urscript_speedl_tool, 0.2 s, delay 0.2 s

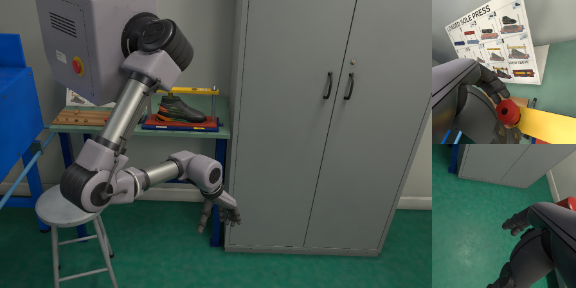R 25 809 883, -13 96 -26, 63 29 72, 96, tips 15 -12 123, 26 105 124, 5 106 125, -16 106 122, -40 102 103. L -288 698 1712, 2 100 0, 68 -1 -73, 46, tips 15 -16 124, 23 -77 125, 5 -78 125, -11 -40 66, -27 -38 59. Base. Camera 1691, 2 51 86, 100 -4 0

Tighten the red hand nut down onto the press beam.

speedl(in_tool([0.000, 0.000, 0.000, 0.00, 0.00, 0.00]), a=5) # right
rq_move(0) # right
set_thumb([0.000, 0.000, 0.000]) # right
set_index([0.000, 0.000, 0.000]) # right
set_middle([0.000, 0.000, 0.000]) # right
set_ring([0.000, 0.000, 0.000]) # right
set_little([0.000, 0.000, 0.000]) # right
speedl(in_tool([0.000, 0.000, 0.000, 0.00, 0.03, -0.64]), a=5) # left
rq_move(178) # left
set_thumb([0.000, -0.015, 0.000]) # left
set_index([0.000, 0.005, 0.000]) # left
set_middle([0.000, 0.005, 0.000]) # left
set_ring([0.000, 0.000, 0.000]) # left
set_little([0.000, 0.000, 0.000]) # left
set_base([0.000, 0.000, 0.00])
